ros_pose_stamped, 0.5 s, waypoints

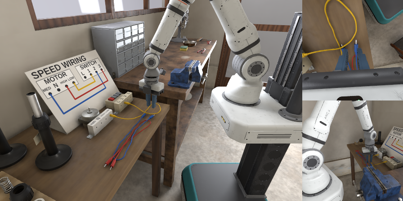R 480 -14 70, 1 0 -100, -83 56 -1, 21. Camera 479 738 514, 0 -87 -49, -100 0 0
pose: {position: {x: 0.4801, y: -0.0139, z: 0.0695}, orientation: {x: -0.470, y: 0.883, z: -0.002, w: 0.004}}
gripper: {position: 0.0205}

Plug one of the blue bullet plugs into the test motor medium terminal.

pose: {position: {x: 0.4724, y: -0.0090, z: 0.0692}, orientation: {x: -0.426, y: 0.905, z: -0.002, w: 0.004}}
